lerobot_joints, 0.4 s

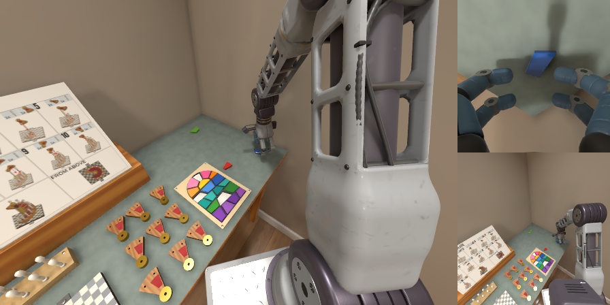R joints 7 31 113 -13 36 6, 802 -96 837, -1 -14 -99, 100 -4 0, 46, tips 18 -31 130, 18 31 130, -18 31 130, -18 -31 130. Torso joints 346. Base. Head -12 44. Camera 313 173 1322, 70 -15 -70, -21 -98 0
{"j1.pos": 7.0, "j2.pos": 31.1, "j3.pos": 113.4, "j4.pos": -13.4, "j5.pos": 35.7, "j6.pos": 6.0, "grip.pos": 37, "thumb_x.pos": 18.5, "thumb_y.pos": -30.9, "thumb_z.pos": 130.5, "index_x.pos": 18.4, "index_y.pos": 31.2, "index_z.pos": 130.1, "middle_x.pos": -18.4, "middle_y.pos": 30.9, "middle_z.pos": 130.2, "ring_x.pos": -18.4, "ring_y.pos": -31.2, "ring_z.pos": 130.1, "t1.pos": 346.4, "forward.pos": 0.0, "left.pos": 0.0, "turn_left.pos": 0.0, "pan.pos": -12.0, "tilt.pos": 44.1}

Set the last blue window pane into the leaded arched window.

{"j1.pos": 6.9, "j2.pos": 34.7, "j3.pos": 110.6, "j4.pos": -14.8, "j5.pos": 39.3, "j6.pos": 32.8, "grip.pos": 37, "thumb_x.pos": 18.5, "thumb_y.pos": -31.3, "thumb_z.pos": 130.5, "index_x.pos": 18.4, "index_y.pos": 31.7, "index_z.pos": 130.3, "middle_x.pos": -18.4, "middle_y.pos": 31.1, "middle_z.pos": 130.3, "ring_x.pos": -18.4, "ring_y.pos": -31.4, "ring_z.pos": 130.1, "t1.pos": 346.4, "forward.pos": 0.0, "left.pos": 0.0, "turn_left.pos": 0.0, "pan.pos": -11.9, "tilt.pos": 44.1}
